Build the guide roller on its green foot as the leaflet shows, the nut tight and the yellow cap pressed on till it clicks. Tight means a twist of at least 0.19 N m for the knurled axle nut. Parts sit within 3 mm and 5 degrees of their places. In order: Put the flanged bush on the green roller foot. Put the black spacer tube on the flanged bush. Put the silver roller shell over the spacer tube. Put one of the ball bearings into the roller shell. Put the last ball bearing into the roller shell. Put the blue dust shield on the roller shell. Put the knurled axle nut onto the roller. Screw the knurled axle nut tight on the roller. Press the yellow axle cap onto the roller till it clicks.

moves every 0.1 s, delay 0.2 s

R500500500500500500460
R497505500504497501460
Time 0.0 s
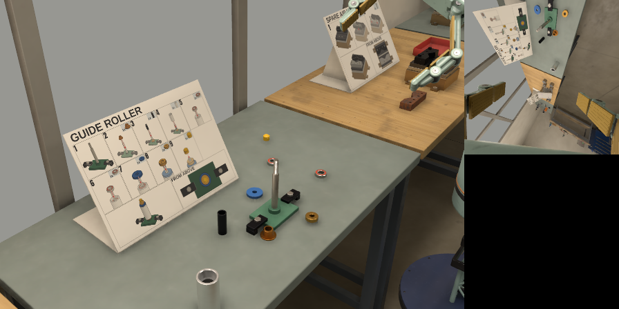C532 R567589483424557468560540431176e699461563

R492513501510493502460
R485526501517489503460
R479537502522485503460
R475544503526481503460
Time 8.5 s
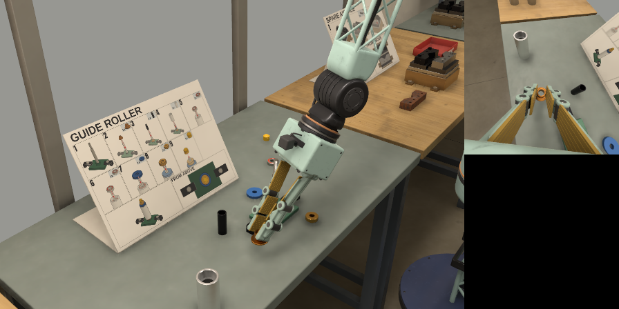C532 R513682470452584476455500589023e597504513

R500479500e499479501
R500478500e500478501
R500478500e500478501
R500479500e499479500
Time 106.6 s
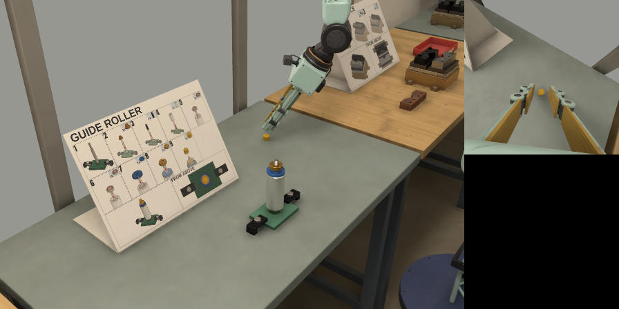C532 R529689607449585510521501598040e574498598

R499500500
hold
hold
R496508501
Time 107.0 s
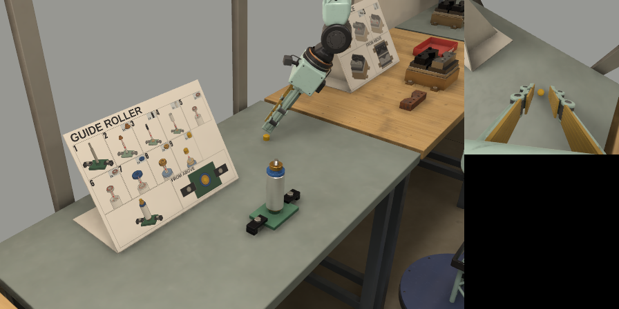C532 R529688608449585511522501598040e574498598

R492516502
R491520502
R495517501
R498511500501500500500
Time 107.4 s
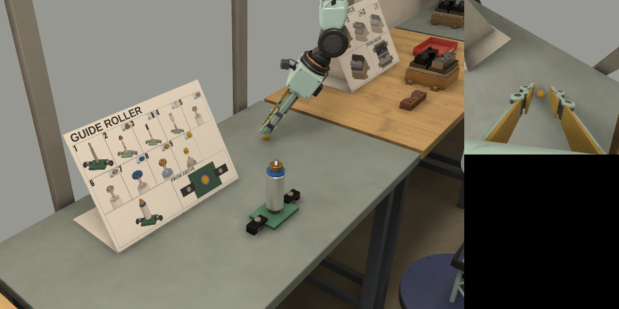C532 R526693608449585511522500598040e572501598

R500508500
hold
hold
hold
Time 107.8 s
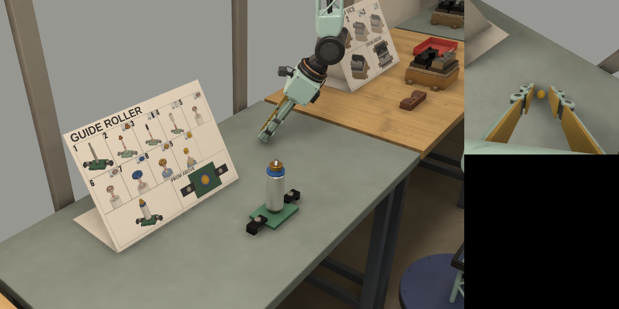C532 R526697608449585512522500598040e569507598

hold
R500500500500500500460
hold
hold
hold
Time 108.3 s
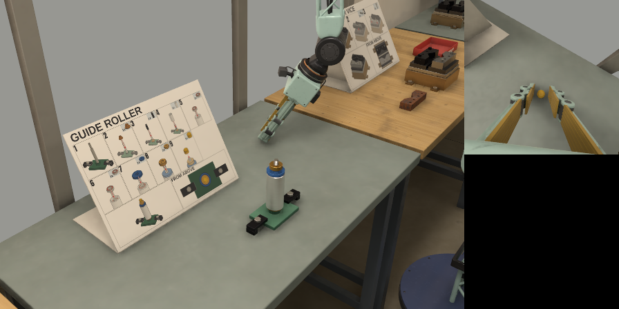C532 R526697608449585512522500598034e569507598

hold
hold
R501495499
R503486496
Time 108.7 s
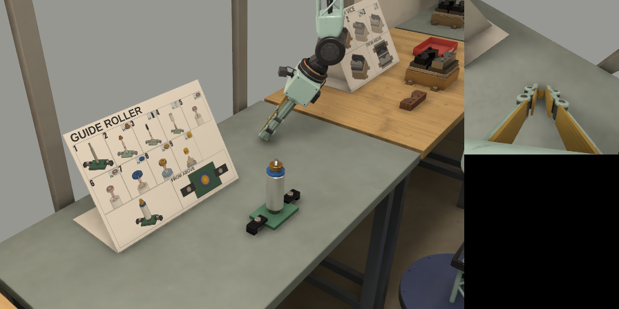C532 R526697608449585512522500598019e569507598

R505476487500498500500
R504471474500496500500
R502470463500494499500
R500473456500493499500
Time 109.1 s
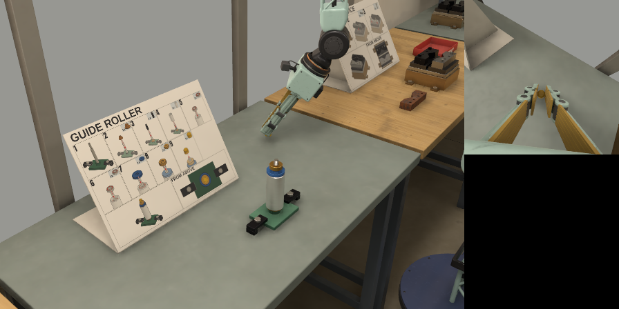C532 R527690605449585511520500598019e572502596

R498477452499492500500
R497479450499492500500
R496479450499491500500
R496479451499491500500
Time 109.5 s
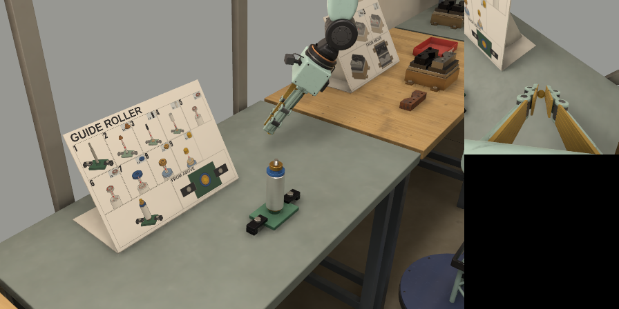C532 R527680586448585506511499599019e577490582

R496479452499491500500
R497479451498491500500
R497479451498492500500
R496480451499492500500
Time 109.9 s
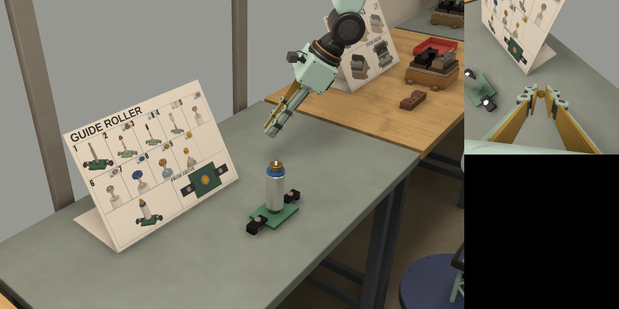C532 R527672568448585501500499600019e583482567

R496479451499491500500
R497479451499491500500
R497479451499492500500
R497481450499492500500
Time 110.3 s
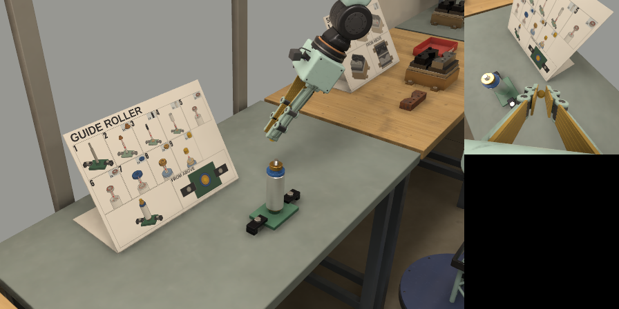C532 R525662545448585495488499599019e591475554

R496483449499492500500
R496487450498492500500
R497491455498492500500
R498495466498494500500
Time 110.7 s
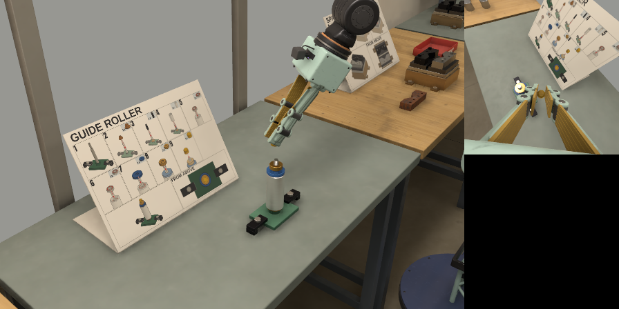C532 R524654524449586490477499597019e599469543

R499498478499496500500
R499500487499497501500
R499501494
hold
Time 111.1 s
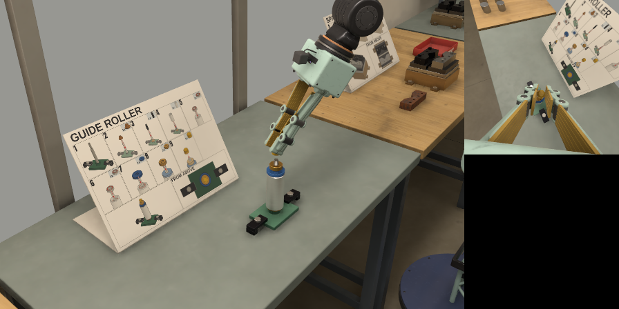C532 R524652511451586486470499596019e602468535

hold
R500505501
R500509500
R500511500
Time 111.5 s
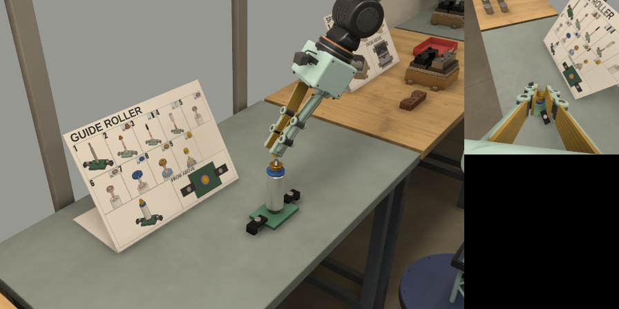C532 R524653510450585484470500595019e602469535

R500510500
R500509500
R499510500
R498508500
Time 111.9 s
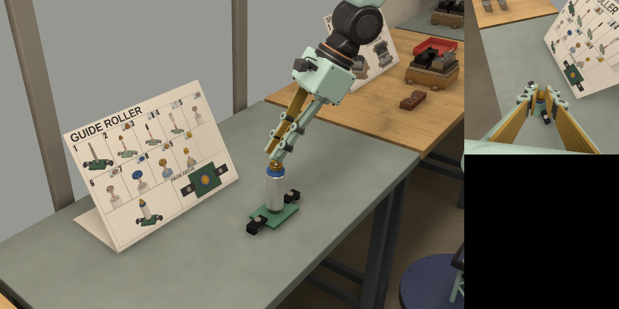C532 R524657510450585484470500595019e599471534

R498508500
R497508499
hold
hold
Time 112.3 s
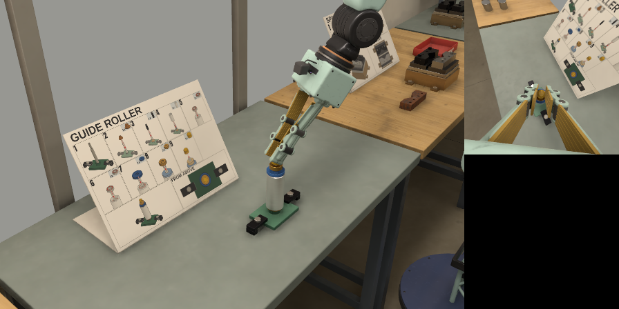C532 R524658510450585484470500595019e598473534

R498504500
R499501500
R499499500
R500498500
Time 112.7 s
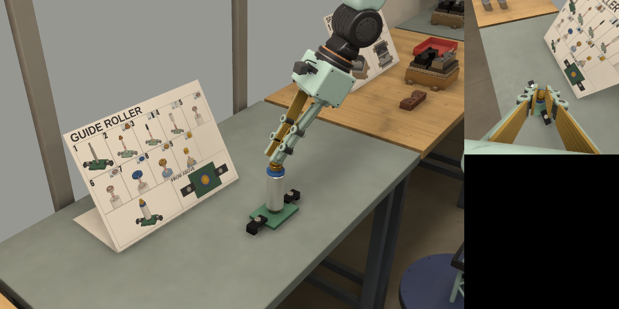C532 R524658510450585484469500595019e598473534

hold
R500497500
hold
hold
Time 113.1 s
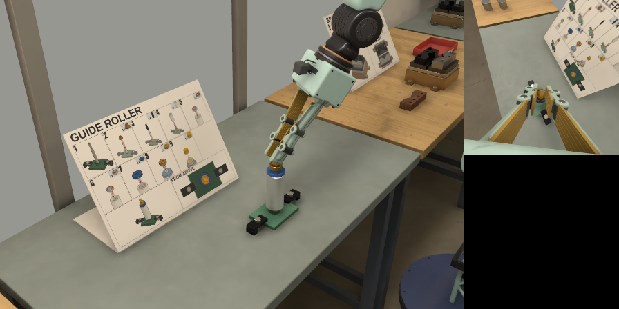C532 R524658510450585485470499595019e598473534

R500497500499500500516
hold
hold
hold
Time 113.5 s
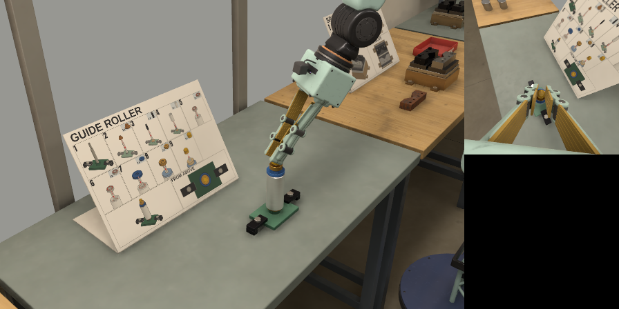C532 R524658510450585484470500595021e598473534

hold
hold
R502496501
R504489502
R508477503
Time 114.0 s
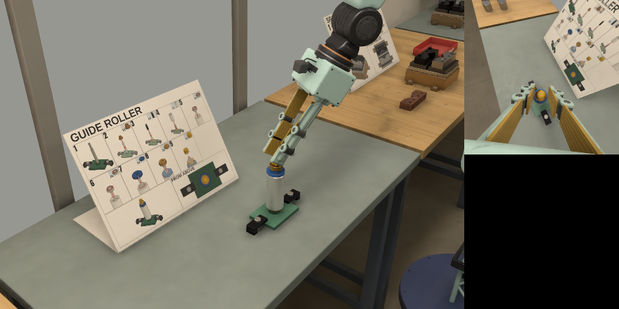C532 R524657510450585484470500595036e599472534

R512467503
R514462504
R514461504
R511467504
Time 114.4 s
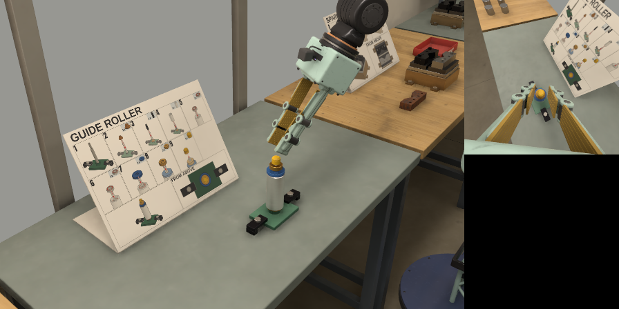C532 R527649511450585484470500595036e606465536

R508476503
R505486502
R502492500
R502496500
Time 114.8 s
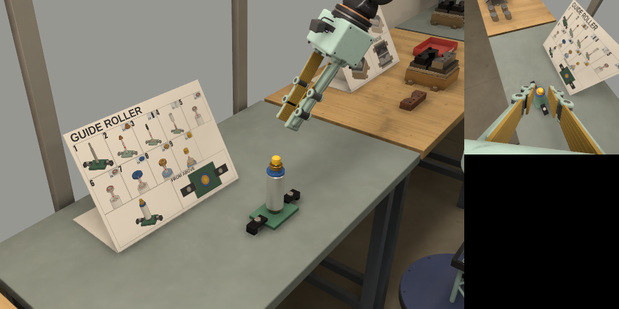C532 R532635513450585484470500595036e619455541

hold
hold
hold
hold
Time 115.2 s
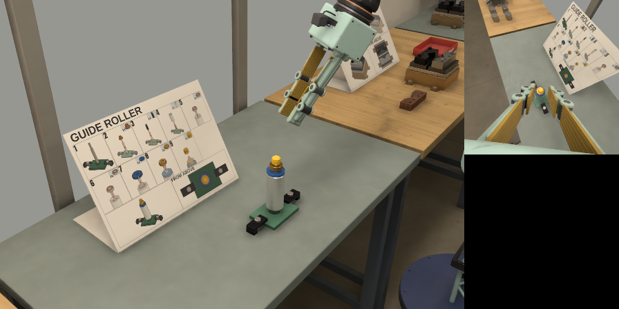C532 R533632513450585484470500595036e622453541

hold
hold
hold
hold
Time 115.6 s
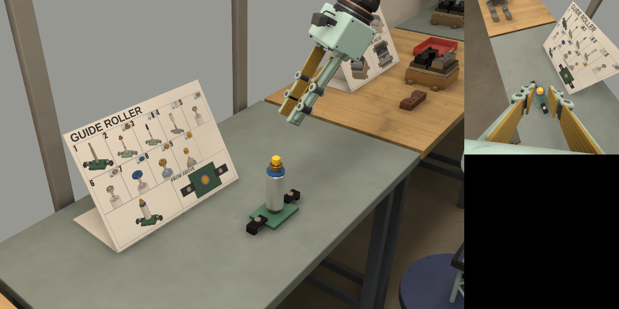C532 R533632513450585484470500595036e622453541

hold
hold
